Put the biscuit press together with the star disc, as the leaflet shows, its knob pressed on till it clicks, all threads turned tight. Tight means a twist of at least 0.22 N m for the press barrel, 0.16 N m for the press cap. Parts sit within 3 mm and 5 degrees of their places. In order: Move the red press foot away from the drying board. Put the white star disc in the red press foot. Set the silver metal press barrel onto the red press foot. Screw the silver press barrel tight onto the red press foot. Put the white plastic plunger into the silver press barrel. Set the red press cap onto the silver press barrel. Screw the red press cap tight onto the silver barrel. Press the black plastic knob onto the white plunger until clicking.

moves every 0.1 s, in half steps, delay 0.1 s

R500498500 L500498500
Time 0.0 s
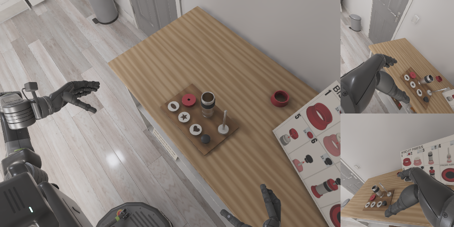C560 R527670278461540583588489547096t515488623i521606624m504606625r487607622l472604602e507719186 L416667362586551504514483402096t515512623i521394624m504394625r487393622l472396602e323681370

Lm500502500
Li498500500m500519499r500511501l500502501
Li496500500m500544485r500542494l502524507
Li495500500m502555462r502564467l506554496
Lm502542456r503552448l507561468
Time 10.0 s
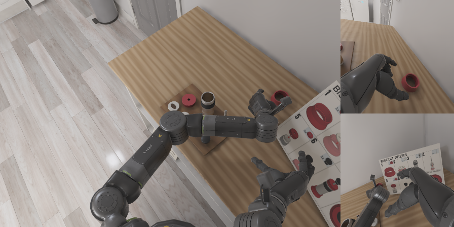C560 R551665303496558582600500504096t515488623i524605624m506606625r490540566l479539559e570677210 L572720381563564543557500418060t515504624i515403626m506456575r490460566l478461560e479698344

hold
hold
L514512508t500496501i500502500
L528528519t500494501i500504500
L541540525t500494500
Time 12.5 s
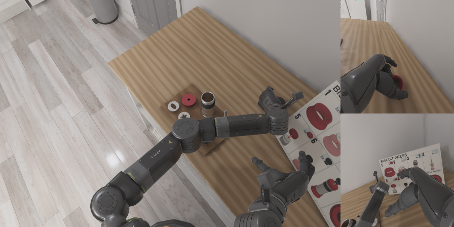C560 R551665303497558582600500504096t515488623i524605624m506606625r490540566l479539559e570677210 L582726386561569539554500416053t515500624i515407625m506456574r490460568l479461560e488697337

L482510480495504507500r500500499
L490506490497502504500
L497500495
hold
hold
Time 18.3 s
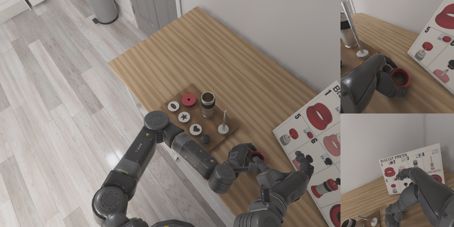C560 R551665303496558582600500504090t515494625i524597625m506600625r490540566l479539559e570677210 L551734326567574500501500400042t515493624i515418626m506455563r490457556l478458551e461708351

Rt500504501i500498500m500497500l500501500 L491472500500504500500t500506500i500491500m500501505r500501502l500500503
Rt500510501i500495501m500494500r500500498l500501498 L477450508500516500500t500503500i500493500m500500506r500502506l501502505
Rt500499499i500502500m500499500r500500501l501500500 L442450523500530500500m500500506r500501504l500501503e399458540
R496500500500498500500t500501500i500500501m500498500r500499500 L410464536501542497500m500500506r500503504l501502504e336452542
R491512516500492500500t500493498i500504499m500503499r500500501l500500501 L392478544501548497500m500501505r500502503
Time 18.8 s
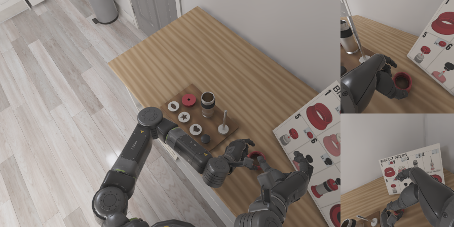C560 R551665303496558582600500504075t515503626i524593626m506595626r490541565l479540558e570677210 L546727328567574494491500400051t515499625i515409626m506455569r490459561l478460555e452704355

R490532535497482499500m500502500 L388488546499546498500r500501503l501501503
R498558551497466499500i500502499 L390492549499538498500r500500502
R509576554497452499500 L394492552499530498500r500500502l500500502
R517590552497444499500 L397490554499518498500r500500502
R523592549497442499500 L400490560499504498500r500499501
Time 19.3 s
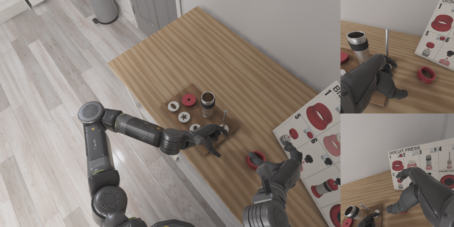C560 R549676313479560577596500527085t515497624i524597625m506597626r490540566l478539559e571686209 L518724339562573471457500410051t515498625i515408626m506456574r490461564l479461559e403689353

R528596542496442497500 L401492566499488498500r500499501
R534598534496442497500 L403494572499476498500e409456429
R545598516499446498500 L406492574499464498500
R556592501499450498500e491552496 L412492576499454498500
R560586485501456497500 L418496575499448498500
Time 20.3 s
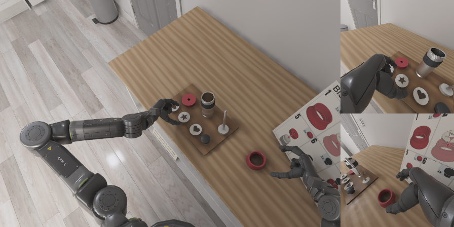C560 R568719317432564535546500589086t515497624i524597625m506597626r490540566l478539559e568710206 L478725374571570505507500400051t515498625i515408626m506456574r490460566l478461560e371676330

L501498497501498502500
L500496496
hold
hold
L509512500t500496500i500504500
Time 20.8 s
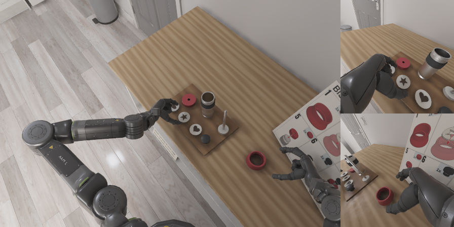C560 R568720317432564535546500589086t515497624i524597625m506597626r490540566l478539559e568710205 L478725375571571506508500400051t515498625i515408626m506456574r490460566l478461560e371676330

L518526499
L524534498t500496500
L521534497498500501500t499499500
L517530498t500492500i501507500m500500499r500500499l500500499
L511522499500500500500t500499500i501500500m500500501r499500500l501500500
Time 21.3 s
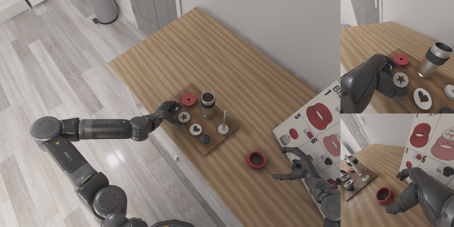C560 R568720317432564535546500589086t515497624i524597625m506597626r490540566l478539559e568710205 L483731375570571505508500400045t515494625i515412626m506456574r490460566l478461560e375679335

L505510497t501492500i501508500m500500499r500500499l501500499
Lt500502500i500498500m500500501r500500501l501500500
L501498497i499499500
hold
hold
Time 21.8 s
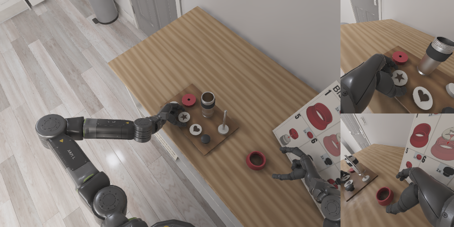C560 R568720317432564535546500589086t515497624i524597625m506597626r490540566l478539559e568710205 L484735375570571505508500400039t516490625i516416626m506457574r490460566l479461559e377680337

L499500498500502500500t500496500i500504500
Lt500496500
L499502498500502500500
L499500498500502500500t499496500
L501500497500504500500i500504500
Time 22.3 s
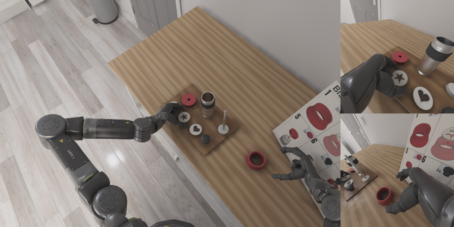C560 R568720317432564535546500589086t515497624i524597625m506597626r490540566l478539559e568710205 L484735375571571505507500400037t516489625i515416626m506457574r490460566l479461559e377680337

hold
Lt499497500i500504500
L499500498500502500500t499496500i499505500
hold
L499500498500504500500
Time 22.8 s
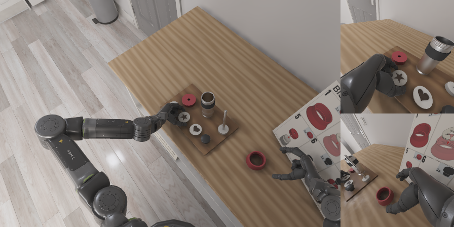C560 R568720317432564535546500589086t515497624i524597625m506597626r490540566l478539559e568710205 L484735375571570503505500400034t516487625i515420626m506456574r490460566l479461559e377679337

L499502498t499496500i500506500
Lt499496500
L500502496498502501500i500506499
Lt499498499i500504499
Lt499494499i500508499m500500498r500500498l500500499
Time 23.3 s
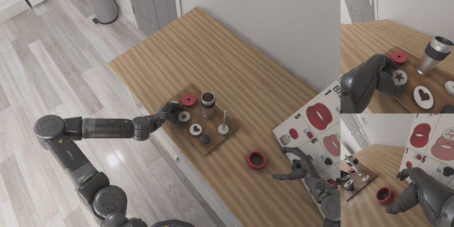C560 R568720317432564535546500589086t515497624i524597625m506597626r490540566l478539559e568710205 L484735375571570502503500400030t516484625i515421626m506457574r490460566l479461559e376679336

Lt500489498i501512498m500500497r500500497l500500497
Lt500488498i501514498m500500497
L500500496m500500497r500500497l501500497
L501500497500498500500m500500497r500500497l501499497
L501498497m500500497
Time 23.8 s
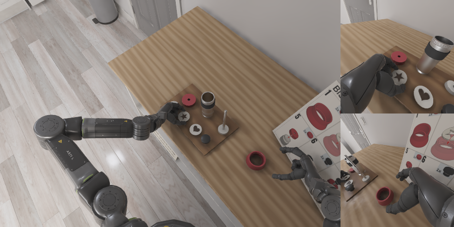C560 R568720317432564535546500589086t515497624i524597625m506597626r490540566l478539559e568710205 L484735375571570501502500400027t516482624i515422625m506456571r490460563l479461556e376679336

Lm500500497r500500497l500500498
Lm500500497l500500498
Lm500500497r500499497l500500498
hold
Lm500500497r500499498l500499499
L498494496
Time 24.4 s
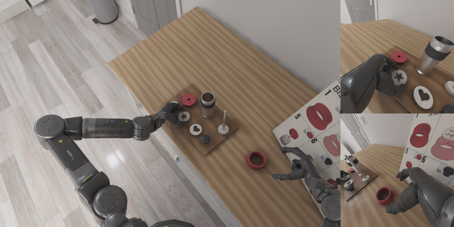C560 R568720317432564535546500589086t515497624i524597625m506597626r490540566l478539559e568710205 L484735375571570502503500400028t516482624i515423625m506456565r490459558l479460552e377679336

L500486496
L500468491500496500500m500499499r499499499l500499499
L503454480500490500500
L524456452500494500500
L552468428500502500500r500498499
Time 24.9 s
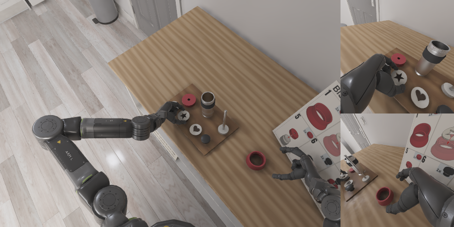C560 R568720317432564535546500589086t515497624i524597625m506597626r490540566l478539559e568710205 L485728373571571505507500400028t516482624i515423625m506455563r490458557l478459551e377679337

L575480420500506500500
L586486423500506500500
L590490427500508500500
L592492426500508500500
L591492429500506500500e627534553
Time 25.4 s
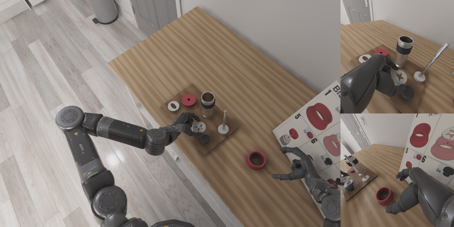C560 R568720317432564535546500589086t515497624i524597625m506597626r490540566l478539559e568710205 L503725355571571501502499400028t516483624i515423625m506455563r490457556l478459551e394686349

L595492427500506500500e642528543
L594492430502508499500e639524528
L591494429500508500500e637526513
L594492430500508500500e636520503
R499496498 L593490433500506500500e631512494
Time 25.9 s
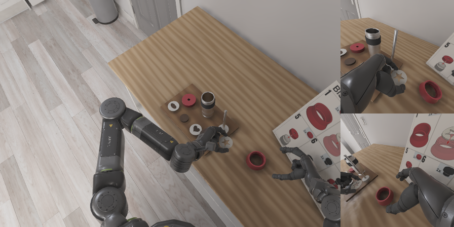C560 R569720317432564535546500589086t515497624i524597625m506597626r490540566l478539559e568710205 L527723338571571497496500400028t516483624i515423625m506455563r490457556l478459551e428693359

L595492441502506499500e623510483
L590496453502506499500e604510477
L568508474e566510482
L540520494500502500500
L514516504
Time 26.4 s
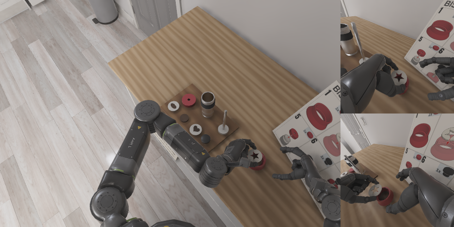C560 R569720317432564535546500589086t515497624i524597625m506597626r490540566l478539559e568710206 L550723325570571494491500400028t516483624i515423625m506455563r490457556l478459551e456696355

L501506502
hold
hold
hold
L501508497
L500516496
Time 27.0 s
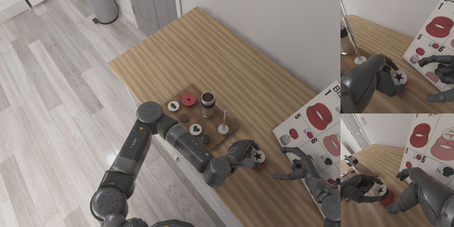C560 R569720317432564535546500589086t515497624i524597625m506597626r490540566l478539559e568710205 L552726326570571493491500400028t516483624i515423625m506455563r490457556l478459551e457697355

L500520496
L501514497
L499508498
hold
hold
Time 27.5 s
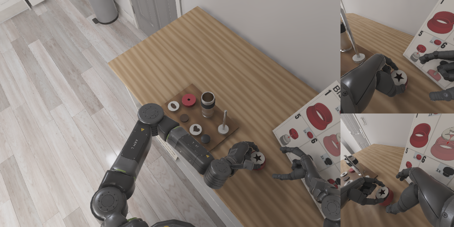C560 R569720317432564535546500589086t515497624i524597625m506597626r490540566l478539559e568710205 L552730325570571494491500400028t516483624i515423625m506455563r490457556l478459551e457700354

L499498498
hold
Lt501494499i501506499
Lt500499500i500499500
L499498498500498500500t500501500
Lt500502500i500498500
L499498498500496500500t500502500i500498500
L499498498t500503500i500497500
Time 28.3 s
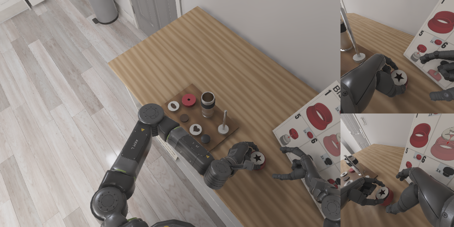C560 R569720317432564535546500589086t515497624i524597625m506597626r490540566l478539559e568710205 L552730325570571494492500400031t516485624i515421625m506455563r490457556l478459551e458700354

L489486497t500508500i500492500m500501504r500502503l500500502
L470468500502504499500t500513500i500487500m500502507r500501503l500501503
R492504502 L446450505t500512500m500502508r500502507l501502506e452470520
R478518510 L421440507499500498500m500500506r500500504e438464520
R462534519499502498500 L412440519499494498500m500499505r500500502l500500503e427466520
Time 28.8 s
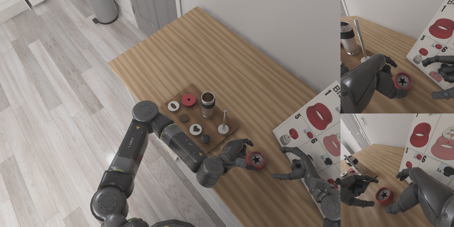C560 R568721317432564535546500589086t515497624i524597625m506597626r490540566l478539559e568710206 L544723326571570494491500400050t516498624i515408625m506458570r490459561l479460555e453697356

R453544523 L411448542501488497500r500500502l500500502e408472516
R452544524 L416456562501486497500e394474511
R457538521 L419458572500484496500r500500502l501501502e385474502
R465532515 L421460573498484496500r500500502
R474522510 L423458572500484496500
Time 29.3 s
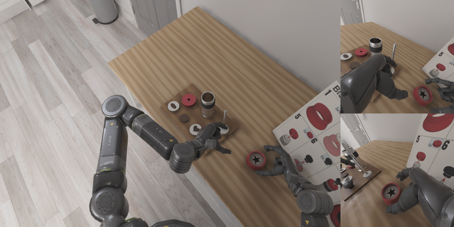C560 R557731323432565535546500589086t515497624i524597625m506597626r490540566l478539559e565715208 L522711340573568502503500400053t516500624i515407625m506456574r490459564l479461559e429690359

R481516506 L424458574501484497500r500501501
L425458576501484497500r500501501
L424458578501484497500
R501498497 L426460577503486496500
L438462578503486496500
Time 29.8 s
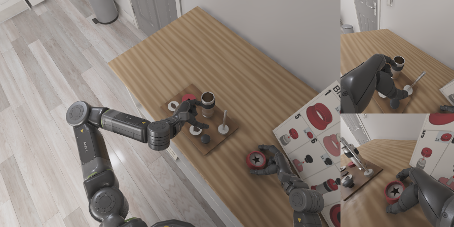C560 R554734325432565535547500589086t515497624i524597625m506597626r490540566l478539559e563717209 L501700362574566513517500402053t516500624i515407625m506456574r490460566l479461559e395684350

L456468581500486496500
L483484569501490497500
L512506543502494499500
L525516516
L517510502
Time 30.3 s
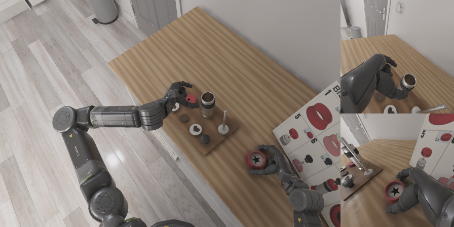C560 R554734325432565535547500589086t515497624i524597625m506597626r490540566l478539559e563717209 L497698377574564519524500403053t516500624i515407625m506456574r490460566l479461559e390683347

hold
hold
hold
L499498498
Rt500506500i500495500m500496500 L509506500t500494500i500505500
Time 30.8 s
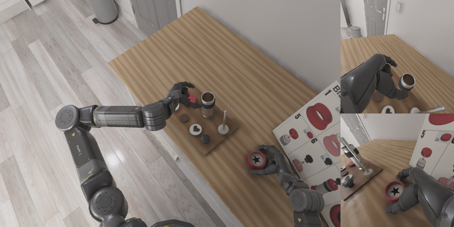C560 R554734325433565535547500589086t515497624i524597625m506597626r490540566l478539559e563717209 L498699377574564519525500403053t516500624i515407625m506456574r490460566l479461559e392683348

R498498496 L524518503
R498498496501498502500i500495500m500496500 L537528505i500505500
R498498496t500503500i500499500m500499500 L541532507t500496500i500503500
Rt500510501i500495501m500496500r500500499l501500499 L535528506500498500500t500492500i500508500m500500498r500500498l500499499
R498496496502500499500t499500500i500499500m500498500r500500501l500500501 L530524504t500498500i500503500m500500501r499500500l500500501
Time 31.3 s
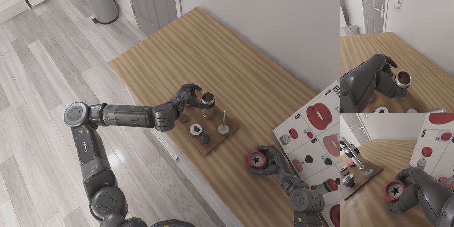C560 R554735325432564535546500589074t515503624i524592625m506593626r490540566l478539559e563718209 L506705379574564519525500403043t516493624i515413625m506456574r490460566l479461559e398685352

Rt500498500 L519516501t500501500i500499500m500500501r500500501l500500501
Rr500500501 L509506500500500500500m500500501r500500501
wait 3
R499498498
Rt500505500i500495500m500495500 Lt500495500i500505500
L501494497500502500500
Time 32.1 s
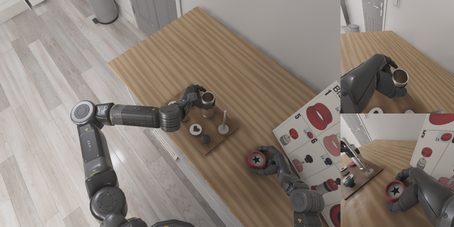C560 R554734325432564535546500589073t515503624i524591625m506591626r490540566l478539560e563718209 L509708380574564519526500403042t516492624i515414625m506456574r490460566l479461560e403687353

Rt500505500i500495500 Lt500495500i500505500
Rt500504500i500495500m500495500 L499496498500504500500t500496500i500505500
Rt500504500i500495500m500495500 Li500505500
Rt500499500i500495500m501500500 L499498498500502500500t500497500i500505500
Ri500495500 L499496498500502500500t500496500i500505500
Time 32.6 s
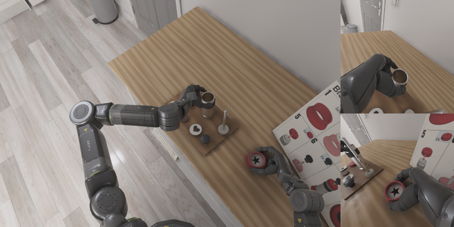C560 R553734325432564535546500589061t515508624i524583625m506586626r490540566l478539560e563718209 L509708380574565518523500403032t516486624i515421625m506456574r490460566l479461560e402686353

Rt500501500i500499500m500499499 Lt500495500i500506500l500500499
Rt500513500i500496500m500494499r500500498l501500499 L498496496500504500500t501484498i502516497m500500497r500500497l500500498
Rt501524498i499491499m499489498r500500497l501500497 Lt502473494i503526493l501500497
Rt502532495i499487498m500485497 Lt502471493i503527492m500500497r500500497
R499500498t502529495i499486498r500500497l501500497 L499498498502502499500t502470492i503529492m500500497r500500497l501499497
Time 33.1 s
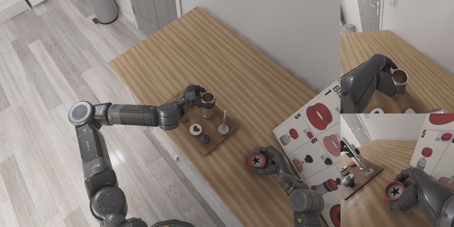C560 R553734325432564535546500589059t515509625i524581625m506585625r490540565l479539559e563718209 L509708380575565516521499402029t516484624i515424625m506456572r490460564l479461558e401686353

Rt502530495i499484498m500484497r500500497l501500498 L499494498m500500497r500500497
Rl501500498 L499490498500502500500m500500497r500500497l500500498
Rr500500497l500500498 L501480493500498500500t502471493m500500497r500500497l500500498
R498500496 L499466482500492500500
Rr500500497l500500498 L498456460500490500500m500500497r500499497l500499498
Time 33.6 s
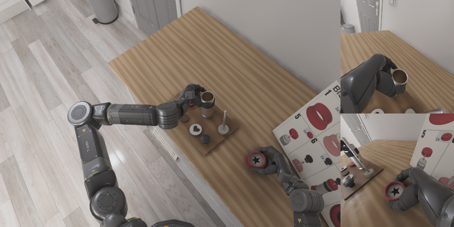C560 R553735325432564535546499589057t516510625i524580625m507584625r490540561l479540555e563718209 L509707380575564515521500402028t515483624i514424625m506456568r490460560l479460554e401686353

L496450431500496500500
Rr500501498l500501498 L500452409500502500500m500500497l500499498e529488511
L506458399500504500500e543486515
L520468400500504500500m500499498r500499499l500499499
Rr499501499l500501499 L540478403500506500500
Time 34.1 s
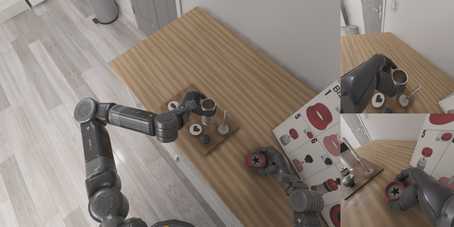C560 R553735325432564536546499589057t516510625i524580626m507584625r490541558l479540552e563718209 L509696363575564518523500403028t515483624i514424625m506456564r490459557l478459552e408684356

L557482409500506500500
L568488417500506500500t502471493r499498499
Rr500501499 L576492422500506500500e628488500
L579496429500506500500e622488490
L581496432500506500500e616490482
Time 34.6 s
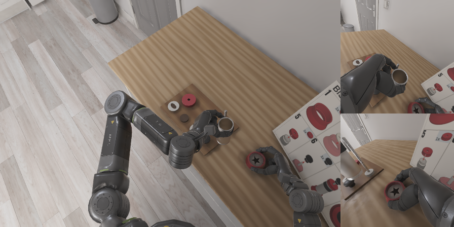C560 R553735325432564535546499589057t516510625i524580626m507584625r490542557l478541551e563718209 L524693341575564514519499402028t515483624i514424625m506455563r490457556l478458551e438682359

L584500433500506500500e614494474
L584504442e601500472
L583514456500504500500e582506471
L567524472500504500500e557510475
L539534488
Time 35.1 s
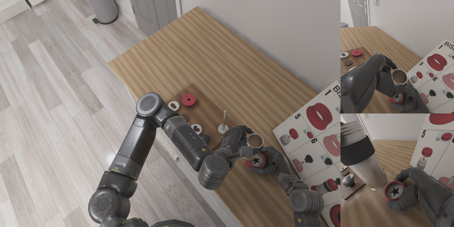C560 R553735325432564535546499589057t516510625i524580626m507584625r490542556l478541551e563718209 L546694326576565511515499401028t514483624i514424625m506455563r490457556l478458551e465681353

L514528497
R499500498
hold
L497498499
L499498498
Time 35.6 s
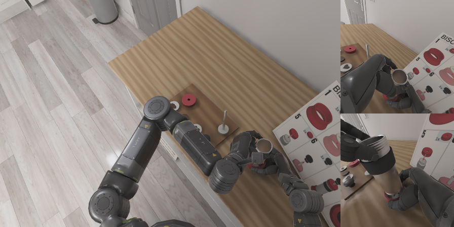C560 R553735325432564535546499589057t516510625i524580626m507584625r490542556l478541551e563718209 L551700325576565510514499401028t514483624i514424625m506455563r490457556l478458551e468684351

hold
hold
L498502496
L498508496
L498514496
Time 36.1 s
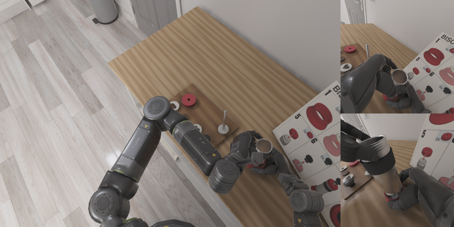C560 R553735325432564535546499589057t516510625i524580626m507584625r490542556l478541551e563718209 L551700325576565510514499401028t514483624i514424625m506455563r490457556l478458551e468684352

L498514496
L498516496
L499514498500502500500
L498506501500512500500
L499500503500526500500e454498521
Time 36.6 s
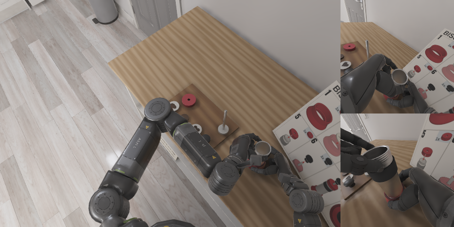C560 R553735325432564535546499589057t516510625i524580626m507584625r490542556l478541551e563718209 L551705325576565510513499401028t514483624i514424625m506455563r490457556l478458551e468687352

L498500505500546500500
L499500507500564500500
L500502509500576500500e377506529
L502502508500582500500e384500518
L502500508500578500500e409496509
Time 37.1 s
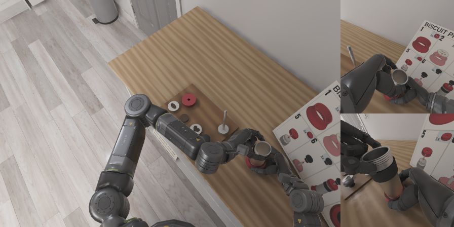C560 R554735325432564536546499589057t516510625i524580626m507584625r490542556l478541551e563718209 L551705325573565477471500404029t515483624i514424625m506455563r490457556l478458551e447688358

L504500507498574501500e438488504
L505500504500568500500e467486502
L505500504500562500500
L506500503500558500500
L509500504500560500500e537532498
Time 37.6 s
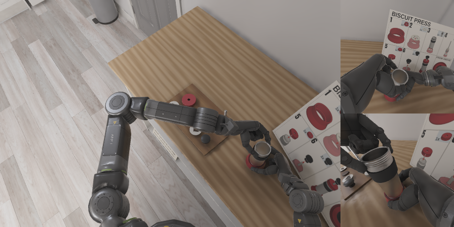C560 R553735325432564536546499589057t516510625i524580626m507584625r490542556l478541551e563718209 L552705326542565437417499444028t516483624i515424625m506455563r490457556l478458551e435686359

L508500502500566500500e562552493
L509500500498570501500
L511500499498576501500
L511500496500580500500
L511500494500580500500
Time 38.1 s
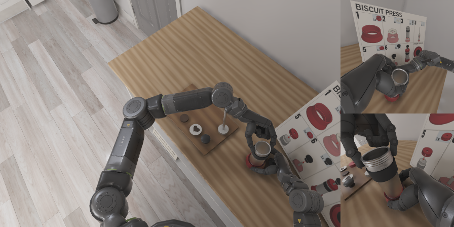C560 R553735325432564536546499589057t517510625i524580626m507584625r490542556l478541551e563718209 L552705326504565424400499493028t516483624i515424625m506455563r490457556l478458551e450694357

L508500493500572500500
L505498493500554500500
L502498495501534502500
hold
hold
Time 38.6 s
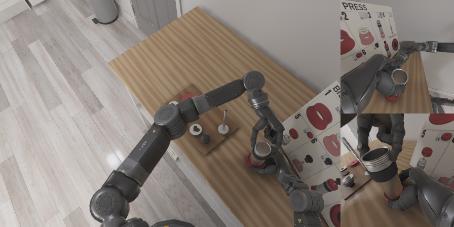C560 R553735325432564536546499589057t517510625i524580626m507584625r490542556l478541551e563718209 L553705326465564432411500545028t516483624i515424625m506455563r490457556l478458551e478691346

hold
Lt500482497i502518497
L498500496502498499500t500497500i500503500
L498500496502496499500t500501500i500499500
L497500499502494499500t500501500i500499500
